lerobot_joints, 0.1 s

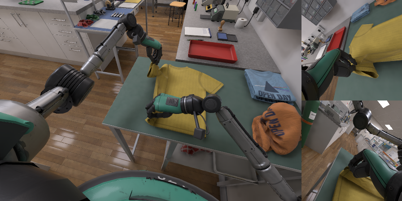R joints 21 26 -41 115 73 -61 -43, 332 80 960, 0 42 -91, 1 91 42, 0, tips 15 51 119, 21 56 125, 4 56 125, -12 51 121, -28 53 109. L joints 61 21 -32 56 68 -77 -49, 635 150 999, 2 -4 -100, -48 88 -5, 0, tips 18 -47 122, 28 -55 126, 4 -53 124, -12 -49 122, -28 -51 109. Torso joints 334. Base. Head 15 50. Camera 93 20 1384, 59 17 -79, 26 -97 -1
{"right_j1.pos": 21.1, "right_j2.pos": 25.6, "right_j3.pos": -41.3, "right_j4.pos": 115.2, "right_j5.pos": 73.0, "right_j6.pos": -61.2, "right_j7.pos": -42.7, "right_grip.pos": 0, "right_thumb_x.pos": 15.0, "right_thumb_y.pos": 50.8, "right_thumb_z.pos": 118.9, "right_index_x.pos": 20.5, "right_index_y.pos": 55.7, "right_index_z.pos": 124.6, "right_middle_x.pos": 4.4, "right_middle_y.pos": 55.7, "right_middle_z.pos": 124.7, "right_ring_x.pos": -12.4, "right_ring_y.pos": 51.2, "right_ring_z.pos": 121.3, "right_little_x.pos": -28.0, "right_little_y.pos": 53.3, "right_little_z.pos": 109.0, "left_j1.pos": 60.8, "left_j2.pos": 20.5, "left_j3.pos": -31.8, "left_j4.pos": 55.9, "left_j5.pos": 68.0, "left_j6.pos": -77.1, "left_j7.pos": -48.5, "left_grip.pos": 0, "left_thumb_x.pos": 18.1, "left_thumb_y.pos": -46.6, "left_thumb_z.pos": 121.9, "left_index_x.pos": 27.7, "left_index_y.pos": -55.1, "left_index_z.pos": 125.9, "left_middle_x.pos": 4.4, "left_middle_y.pos": -52.5, "left_middle_z.pos": 124.0, "left_ring_x.pos": -12.3, "left_ring_y.pos": -49.1, "left_ring_z.pos": 121.8, "left_little_x.pos": -27.7, "left_little_y.pos": -51.2, "left_little_z.pos": 109.0, "t1.pos": 334.4, "forward.pos": 0.0, "left.pos": 0.0, "turn_left.pos": 0.0, "pan.pos": 15.1, "tilt.pos": 49.9}

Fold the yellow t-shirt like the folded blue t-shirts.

{"right_j1.pos": 21.7, "right_j2.pos": 24.0, "right_j3.pos": -42.5, "right_j4.pos": 114.5, "right_j5.pos": 71.5, "right_j6.pos": -60.7, "right_j7.pos": -41.9, "right_grip.pos": 0, "right_thumb_x.pos": 18.8, "right_thumb_y.pos": 65.4, "right_thumb_z.pos": 111.0, "right_index_x.pos": 20.1, "right_index_y.pos": 41.7, "right_index_z.pos": 118.5, "right_middle_x.pos": 4.5, "right_middle_y.pos": 49.3, "right_middle_z.pos": 121.5, "right_ring_x.pos": -12.4, "right_ring_y.pos": 51.6, "right_ring_z.pos": 121.2, "right_little_x.pos": -27.9, "right_little_y.pos": 53.3, "right_little_z.pos": 109.0, "left_j1.pos": 60.3, "left_j2.pos": 22.5, "left_j3.pos": -30.4, "left_j4.pos": 54.1, "left_j5.pos": 69.3, "left_j6.pos": -77.6, "left_j7.pos": -52.2, "left_grip.pos": 0, "left_thumb_x.pos": 18.7, "left_thumb_y.pos": -68.6, "left_thumb_z.pos": 110.2, "left_index_x.pos": 19.5, "left_index_y.pos": -37.8, "left_index_z.pos": 117.8, "left_middle_x.pos": 4.7, "left_middle_y.pos": -47.4, "left_middle_z.pos": 121.3, "left_ring_x.pos": -12.3, "left_ring_y.pos": -49.0, "left_ring_z.pos": 121.8, "left_little_x.pos": -27.6, "left_little_y.pos": -51.2, "left_little_z.pos": 109.0, "t1.pos": 334.4, "forward.pos": 0.1, "left.pos": -0.1, "turn_left.pos": 0.0, "pan.pos": 15.1, "tilt.pos": 49.9}
